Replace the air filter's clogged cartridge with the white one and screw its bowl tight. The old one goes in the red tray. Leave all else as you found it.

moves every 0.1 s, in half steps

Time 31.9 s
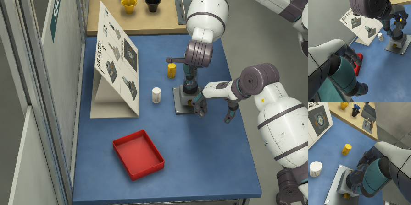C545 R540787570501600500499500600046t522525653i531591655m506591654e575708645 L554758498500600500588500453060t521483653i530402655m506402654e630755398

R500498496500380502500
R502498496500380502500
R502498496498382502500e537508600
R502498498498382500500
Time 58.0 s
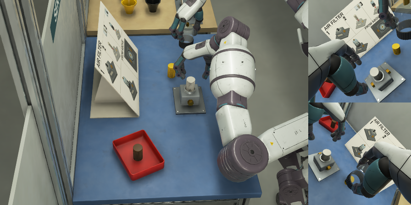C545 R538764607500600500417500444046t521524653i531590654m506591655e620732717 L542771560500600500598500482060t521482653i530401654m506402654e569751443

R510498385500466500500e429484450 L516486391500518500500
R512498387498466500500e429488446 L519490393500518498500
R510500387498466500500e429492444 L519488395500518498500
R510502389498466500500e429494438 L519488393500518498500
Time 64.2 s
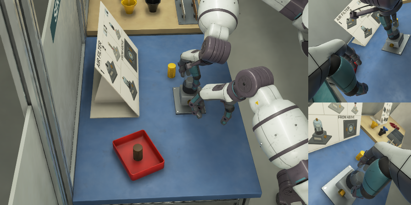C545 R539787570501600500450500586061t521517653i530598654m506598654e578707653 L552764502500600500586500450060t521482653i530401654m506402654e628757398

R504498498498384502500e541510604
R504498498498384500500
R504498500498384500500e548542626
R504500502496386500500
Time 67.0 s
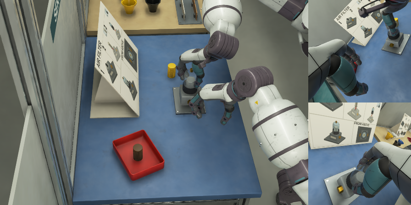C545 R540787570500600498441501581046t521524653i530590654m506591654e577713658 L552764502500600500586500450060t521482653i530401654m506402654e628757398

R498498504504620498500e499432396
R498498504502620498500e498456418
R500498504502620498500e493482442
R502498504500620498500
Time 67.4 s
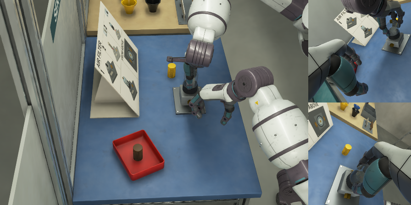C545 R539787570499600500520501598046t521524653i530591654m506591654e576704642 L552764502500600500586500450060t521482653i530401654m506402654e628757398

R502498504500616498500t503529493i500482496m500490498e491512488
R502498502500588498500t501511498i500493499m500496499
R502498502500554498500t499500500i500501500m500501500
R502498500500524498500t500499500
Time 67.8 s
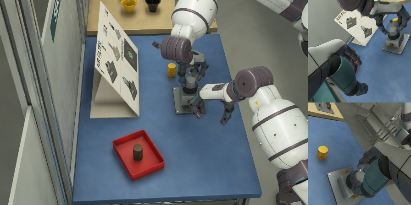C545 R540787571500600500574500568048t521523653i531591654m505592654e575706641 L552764502500600500586500450060t521482653i530401654m506402654e628757398

R500498500i499501500m500501500
Rt501500500m500501500
Rt500498500i500502500m500503500
Rt500493500i500507500m500507500
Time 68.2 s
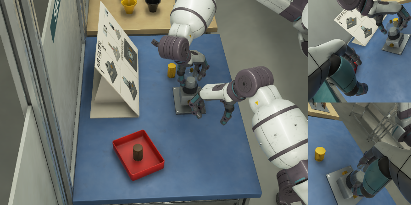C545 R540787571500600500576499565052t521521653i530593655m505594654e575707641 L552764502500600500586500450060t521482653i530401654m506402654e628757398

Rt500494500i500508500m500506500
R500500500500490500500t501497500i500505500m500503500
R500500498500450500500i499500500m500499500e504490494
R500500496500408500500t500501500i500498500
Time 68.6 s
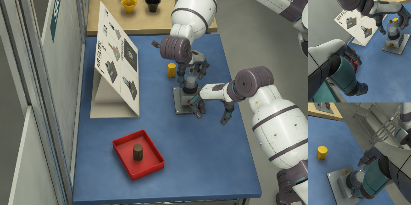C545 R540787571501600500567500574063t521516653i530600655m505599654e575706641 L552764502500600500586500450060t521482653i530401654m506402654e628757398

R500498496500386502500t500501500e508486506
R500500496500380502500
R500500498500380502500t500501500e520484539
R502500496500380502500
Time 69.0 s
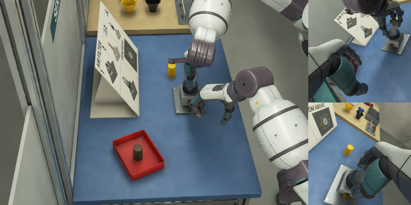C545 R539787570501600500493500600061t521517653i530598655m505598654e577704645 L552764502500600500586500450060t521482653i530401654m506402654e628757398

R502498498500380502500e530490573
R502498496500380502500
R504500498500380502500e537512606
R504502500498382500500
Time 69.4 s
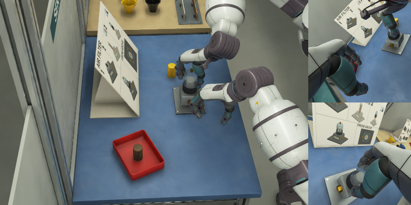C545 R540787569501600501421500562060t521517653i530598655m505598654e583704661 L552764502500600500586500450060t521482653i530401654m506402654e628757398

R504500502498384500500e549538628
R504500502496386500500
R504500502496392500500e550558616
R502500504496400500500
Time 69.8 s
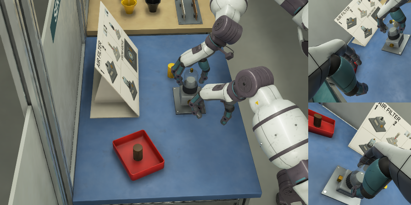C545 R541787569500600502401501488060t521518653i530598655m505598654e592713684 L552764502500600500586500450060t521482653i530401654m506402654e628757398

R502500504496408500500
R502502502496414498500e527554561
R500502502496420498500
R500500502496430498500t500503500i500497500m500497500
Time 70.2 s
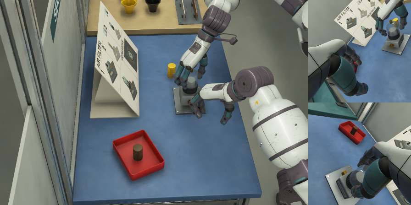C545 R541787569500600501425501434060t521518653i530598655m505598654e597723696 L552764502500600500586500450060t521482653i530401654m506402654e628757398

R500500502496448498500t500506500i500493500m500493500
R498500502498468498500t500510500i500490500m500491500
Rt500511500i500490500m500490500
Rt500507499i500497499m501500499
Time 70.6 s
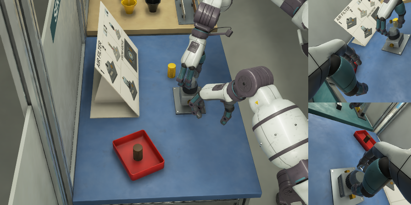C545 R541787570500600500445500417049t522522654i530591655m505592655e597729698 L552764502500600500586500450060t521482653i530401654m506402654e628757398

Rt501520496i500489497m501496498
R500502500500512500500t502533491i499481495m501492497e504484498
R500500498500540500500t502534490i499480495m500490497e502476492
R498500496500562502500t502536490i499476494m500486497e489498489
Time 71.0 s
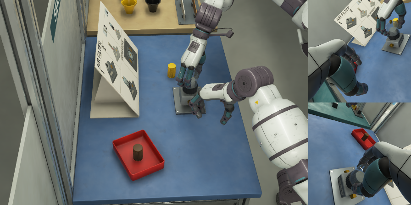C545 R541787570501600500436501423046t522525653i530591654m506592654e597726698 L552764503500600500586500450060t521482653i530401654m506402654e628757398

R498500496500576502500e471528481
R496500498500584500500e460520464
R496500498500592500500
R496500496502600502500
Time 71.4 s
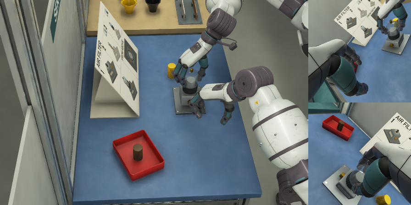C545 R541787569501600499405501470046t521524653i530590654m505591654e591729692 L552764502500600500586500450060t521482653i530401654m506402654e628757398

R496500498502608502500e447444399
R496500498502614502500
R496500500502618500500e446452377
R496500500504618500500e455446372
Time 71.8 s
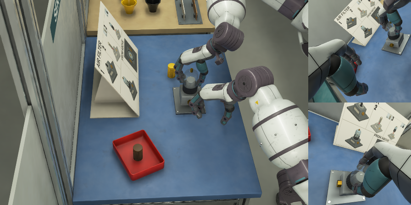C545 R540787569500600498411501545046t521524653i530590654m505591654e581720672 L552764502500600500586500450060t521482653i530401654m506402654e628757398

R496500500504618500500e472432373
R498500502504620498500e488424378
R498500502504620498500t506536489e487452399
R500500502502620498500
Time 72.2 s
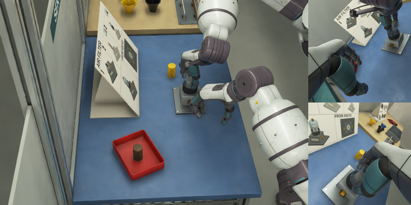C545 R539787570499600499473501596046t520524653i530590654m505592654e577707650 L552764502500600500586500450060t521482653i530401654m506402654e628757398

R500500502502620498500e479510447
R500500504500620498500
R500500502500618498500t504534491i499478495m501488497e491510482
R500498502500598498500t502517497i500489498m500494498
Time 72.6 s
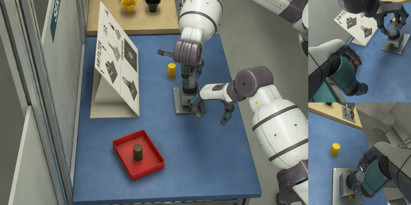C545 R540787571499600500553501585046t521525653i530590654m505592654e574710643 L552764502500600500586500450060t521482653i530401654m506402654e628757398

R500498500500564498500t500499500i500499500m500499500
R500498500498532498500i500501500m500501500
R500500500498512498500
R500500498t501500500
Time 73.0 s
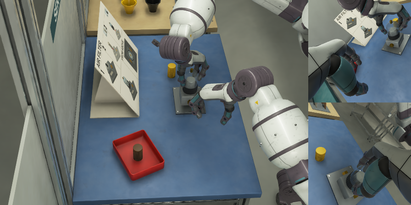C545 R540787571500600500576500565050t521522653i530592655m505594655e573711644 L552764502500600500586500450060t521482653i530401654m506402654e628757398

Rt501499500i500501500m500501500
Rt501495500i500505500m500505500
Rt500493500i500508500m500507500
R500500500500498500500t500496500m500505500
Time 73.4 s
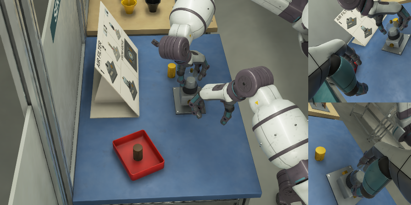C545 R540787571500600500576500565059t522518653i530597655m505598655e573711643 L552764502500600500586500450060t521482653i530401654m506402654e628757398

R500500498500464500500i500502500m501501500
R500500498500418500500t500501500i500499500m501498500e501490490
R500500496500388500500
R500498494500382500500e511484513
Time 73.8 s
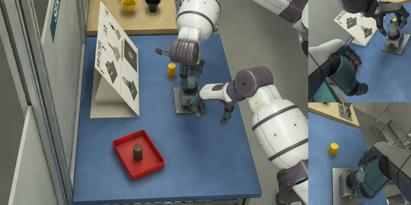C545 R539787571500600499539500592061t521517653i530599655m506599655e574710643 L552764502500600500586500450060t521482653i530401654m506402654e628757398

R502500496502380502500
R500498498502380502500e522484547
R502500498500380502500
R502498498498380502500e534496586
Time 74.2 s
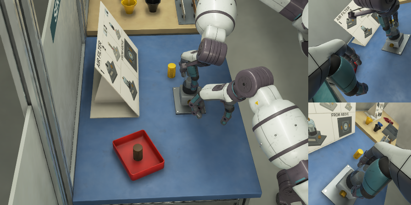C545 R539787570501600500459500591061t521517653i530599655m506598655e577708651 L552764502500600500586500450060t521482653i530401654m506402654e628757398

R504498498498380502500
R504498498498380502500e544518614
R506500500498382500500
R504500502498384500500e552546625
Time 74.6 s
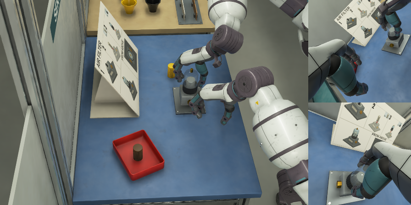C545 R540787569501600501405500531061t521518653i530599655m506598655e585711672 L552764502500600500586500450060t521482653i530401654m506402654e628757398

R504500504496390500500
R502500504496398500500
R502500504496406500500e542558586
R500498502496414500500
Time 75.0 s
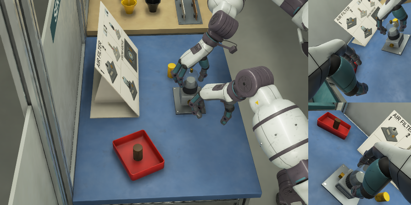C545 R541788569500600502408501461061t521518653i530599655m506598655e593721691 L552764502500600500586500450060t521482653i530401654m506402654e628757398

R502498502496418500500
R502500502496426498500t500502500i500498500m500497500
R498500502496442498500t500505500i500494500m500494500e507534522
R498500502498462498500t500509500i500491500m500491500
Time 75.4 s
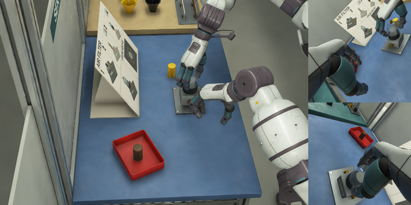C545 R541787570500600501438500422057t521519653i530597655m506595655e596730698 L552764502500600500586500450060t521482653i530401654m506402654e628757398

R500500500498480500500t500511500i500489500m500494500
Rt500498500i500495500m500494500
Rt500507499i499496499m500497499
R500500500500508498500t501521496i499488497m500492497
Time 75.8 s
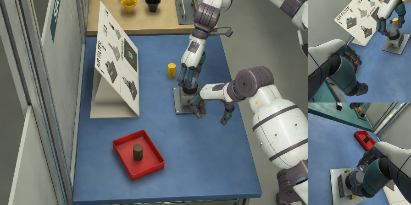C545 R541787570499600500445499416049t522521653i530591655m506590655e596731699 L552764502500600500586500450060t521482653i530401654m506402654e628757398

R500500500500534498500t503535491i499480495m500489496
R500500498500560500500t503537490i500478494m500488496e489500489
R500500496500574502500t503537490i500476494m501486496e473530483
R498500498500584500500e460526466
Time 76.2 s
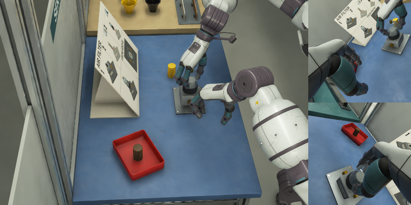C545 R541787569500600500420500440046t521524653i531590654m505590655e594732697 L552764502500600500586500450060t521482653i530401654m506402654e628757398

R496500496500592500500
R498500496502598500500t504537490i498477494
R498500496504606502500
R496500498504612500500t505535490i498479494e442446389
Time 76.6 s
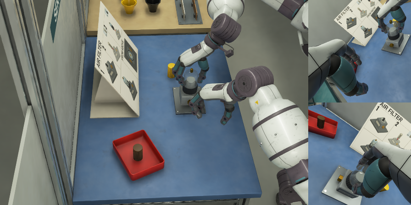C545 R540787569501600499400501502046t520523653i530589655m506590655e585728684 L552764502500600500586500450060t521482653i530401654m506402654e628757398

R496500498504618500500
R498500498504618500500t505534491m500487496e458432374
R498500498504620500500e477404369
R498498500504620500500e490408378
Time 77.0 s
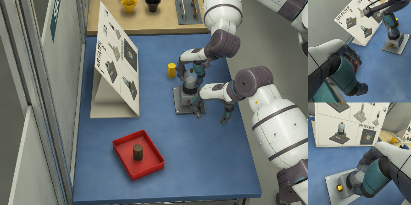C545 R540788570500600498433501574046t521523653i530589654m505590654e577715661 L552764503500600500586500450060t521482653i530401654m506402654e628757398

R498498500504620500500e496424386
R498498500502620498500i500479495e495452408
R498498500502620498500e492476430
R500498502500620498500
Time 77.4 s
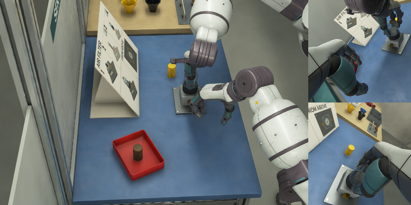C545 R540788571499600499510501599046t521524653i530590655m505590655e576705644 L552764502500600500586500450060t521482653i530401654m506402654e628757398

R500498502500618498500e489512481
R500498500500604498500t502519497i499488498m501493499
R500498500500572498500t500502500i500499500m500499500
R498498500500540498500t500499500i500501500m500500499
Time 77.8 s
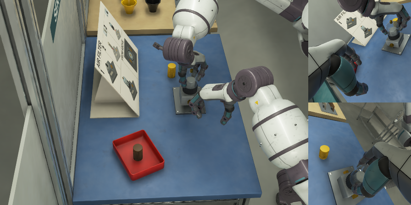C545 R540788571499600501571500570047t521523653i530591655m505591655e575707642 L552764502500600500586500450060t521482653i530401654m506402654e628757398

Rm500500499
Rt501500500m500500499
R500500498t501499500i500500499m500500499
Rt500495500i500503500m500503500
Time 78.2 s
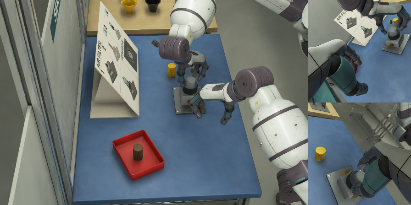C545 R540788571500600501576500565051t521521653i530593655m505593654e574708642 L552764502500600500586500450060t521482653i530401654m506402654e628757398

Rt500494500i500507500m500507500
Rt500496500i499508500m501507500
R500500498500476500500t500499500i499503500m501503500e502494494
R500500498500432500500
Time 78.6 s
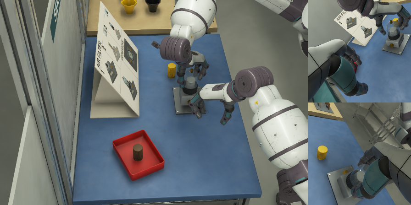C545 R539788571500600500568500573062t521517653i530600655m506600654e574707641 L552764502500600500586500450060t521482653i530401654m506402654e628757398

R500500496500396500500t500501500i500498500m500498500e506488498
R500500496500382500500m500499500
R500498496500380500500e515484527
R500498498500380502500
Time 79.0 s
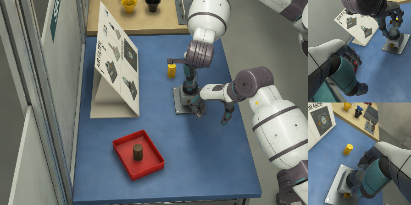C545 R539788570501600500495500600060t521518653i530598655m506598654e576706643 L552764502500600500586500450060t521482653i530401654m506402654e628757398

R502498498500380502500e527484563
R502498498500380502500
R502498498500380502500e537502596
R504500498498380502500
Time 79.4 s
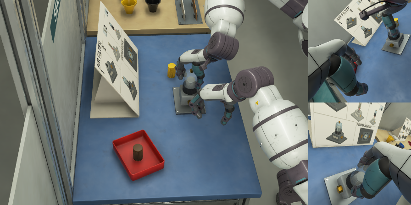C545 R540788569501600501423500564060t521518653i530598655m506598654e581704658 L552764502500600500586500450060t521482653i530401654m506402654e628757398

R504500500498380500500e546530624
R504500502496380500500
R504500502496386500500e552554625
R504500502496394500500
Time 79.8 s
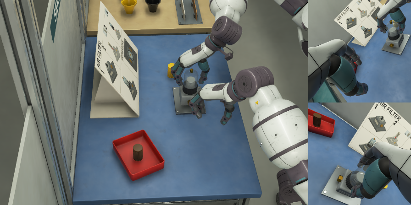C545 R541788569501600502401501488060t521518653i530598655m506598654e590712681 L552764502500600500586500450060t521482653i530401654m506402654e628757398

R502500502496402500500
R500500502496412500500e534556572
R500500504496418500500
R502498502496424498500t500501500i500498500m500499500
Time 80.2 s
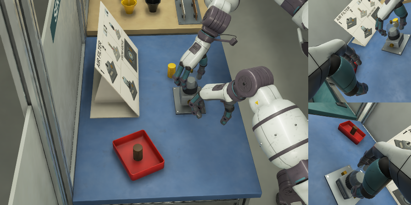C545 R541787569499600502425501434060t521518653i530598655m506598654e596722695 L552764502500600500586500450060t521482653i530401654m506402654e628757398

R500500504496440498500t500505500i500495500m500495500
R498500502496458498500t500508500i500492500m500492500
R498500502498478498500t500511500i500490500m500490500e500514506
Rt500499500i500494500m500495500
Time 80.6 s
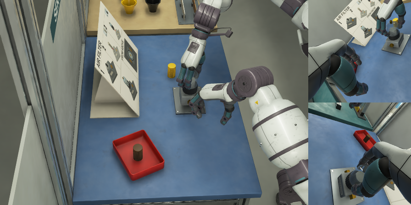C545 R541787570500600500445500417049t522522654i530592655m506591655e597729698 L552764502500600500586500450060t521482653i530401654m506402654e628757398

R500500498500498500500t500504499m500499499
R500502500500502500500t501518496i500488497m500495498
R500500500500526500500t502533492i500481495m500491497
R500500500500554500500t503538490i500478494m500489497e495488490
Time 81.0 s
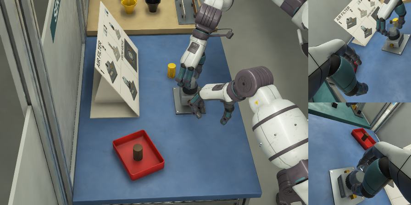C545 R541788570500600500436500423047t522523653i530590655m506591654e597727698 L552764502500600500586500450060t521482653i530401654m506402654e628757398

R498500498500570500500t503537490i499476494m500487497e479518485
R498500498500580500500e465530474
R496500498500588502500
R496500496502596502500i499476493m501487496
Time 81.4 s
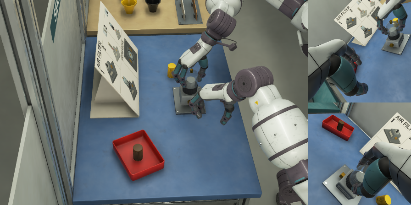C545 R541788569500600499405500470046t522523653i530589655m505590654e592730693 L552764502500600500586500450060t521482653i530401654m506402654e628757398

R496498496502604502500
R496500498502610500500e444446391
R496500498502616500500
R498498498504618500500e446458375
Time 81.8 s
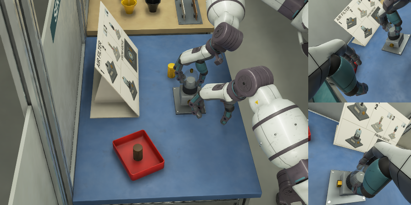C545 R540788569500600498411501545046t521523653i530589654m506590654e582721675 L552764502500600500586500450060t521482653i530401654m506402654e628757398

R498498498504620500500e461442372
R498498498504620500500e481420373
R500498500504620500500e488434386
R500498500504620498500e483472411
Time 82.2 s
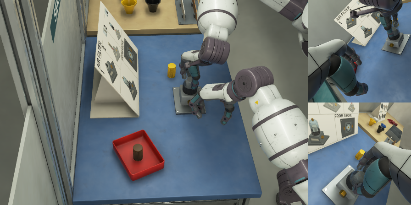C545 R539788570499600499473501596046t520524653i530590655m506591654e577709652 L552764502500600500586500450060t521482653i530401654m506402654e628757398

R500498502502618498500
R500498500502618498500e482512455
R500498500500620498500e489510475
R500498500500612498500t504525494i499483496m500490497
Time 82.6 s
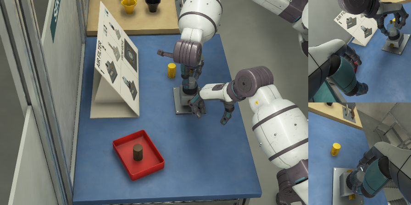C545 R540788571499600500553501585046t520524653i530590655m506591654e573710643 L552764502500600500586500450060t521482653i530401654m506402654e628757398

R500498500500582498500t501507499i500495499m500497499
R500498498500548498500t500499500i501500500m501500500
R500498498498522498500i501500500m501500500
Rt500499500i499500500m500500499
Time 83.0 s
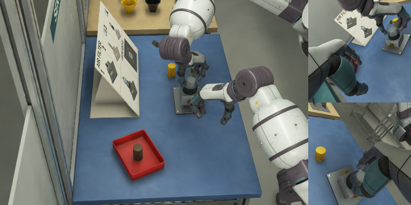C545 R540788571499600500576500565050t520522653i531592655m506593655e573712644 L552764502500600500586500450060t521482653i530401654m506402654e628757398

Rt500499500i499500500m499500500
Rt500497500i499502500m499502500
Rt501493500i500506500m500506500
Rt501495500i500507500m500507500
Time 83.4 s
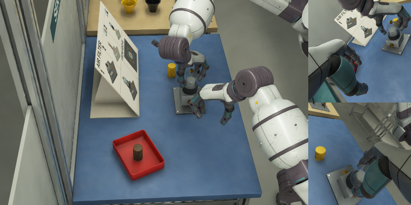C545 R540788571500600500576500565059t521518653i530596655m505598654e573712644 L552764502500600500586500450060t521482653i530401654m506402654e628757398

R500500498500486500500t501498500i500505500m501504500
R500500498500444500500i500501500m500499500e501490488
R500500496500404500500
R500498494502384500500t500501500i500499500e508484502
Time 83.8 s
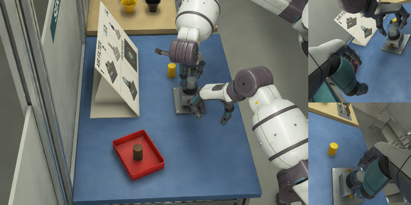C545 R539788570501600499541501591061t521517653i530599655m505598654e573711643 L552764502500600500586500450060t521482653i530401654m506402654e628757398

R500500496502382502500
R500500496500380502500e529458529
R500500498500380502500e540448542
R502496498500380502500e535476566
